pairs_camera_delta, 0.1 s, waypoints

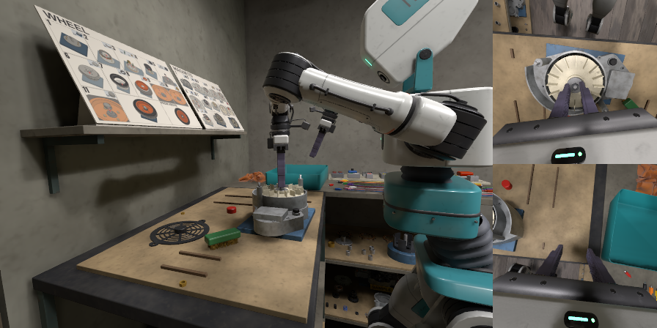R 323 -48 1115, -32 91 25, 37 -12 92, 60. L 123 66 809, 4 99 12, -14 12 -98, 24. Base. Camera 1153, -3 -99 -11

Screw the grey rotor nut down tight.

R: position x=+0 y=-1 z=+0 rotation rx=-0.3 ry=+0.9 rz=-0.2 | L: position x=+0 y=+1 z=+0 rotation rx=-1.3 ry=-37.7 rz=-4.3 | base forward=+0 left=+0 turn_left=+0.0
